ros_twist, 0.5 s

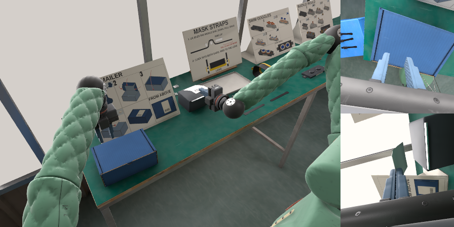R 718 -123 151, 98 -10 -14, -14 1 -99, 0. L 706 377 180, 0 0 -100, -11 -99 0, 30. Base. Camera 79 538 782, 62 -45 -64, -62 -79 -4

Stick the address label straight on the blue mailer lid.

right_twist: {linear: {x: -0.052, y: 0.223, z: 0.036}, angular: {x: -0.01, y: 0.00, z: -0.03}}
right_gripper: {position: 0.000}
left_twist: {linear: {x: 0.000, y: 0.002, z: -0.001}, angular: {x: 0.00, y: 0.00, z: 0.00}}
left_gripper: {position: 0.030}
cmd_vel: {linear: {x: 0.000, y: 0.000}, angular: {z: 0.000}}
